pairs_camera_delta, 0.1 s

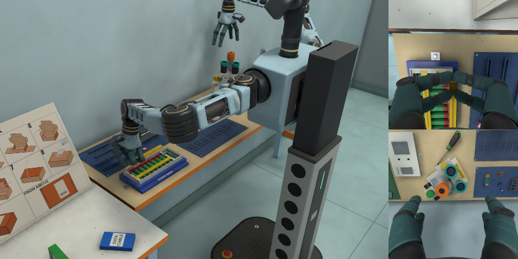R 147 -416 1862, -3 86 51, -66 36 -66, 112, tips 19 -66 131, 19 66 131, -19 66 131, -19 -66 131. L -242 129 1438, -15 91 39, -75 -37 54, 0, tips 18 7 108, 19 -7 108, -19 -10 109, -19 10 109. Base. Camera 901, 3 -86 -51

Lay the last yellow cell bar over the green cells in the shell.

R: position x=+0 y=+0 z=+0 | L: position x=+11 y=+20 z=-22 rotation rx=-0.2 ry=+0.2 rz=-0.5 grip=+1 thumb thumb_x=+0 thumb_y=-1 thumb_z=+0 index index_x=+0 index_y=+1 index_z=-1 middle middle_x=+0 middle_y=+4 middle_z=-2 ring ring_x=+0 ring_y=-3 ring_z=-2 | base forward=+0 left=+0 turn_left=+0.0
